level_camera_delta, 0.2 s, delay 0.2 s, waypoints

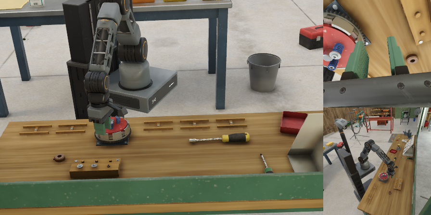R -251 831 1330, 0 100 -1, -35 -1 -94, 33. Base. Camera 1740, -2 49 87, 100 4 0

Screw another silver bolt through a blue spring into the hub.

R493500467500442501500 B500500500
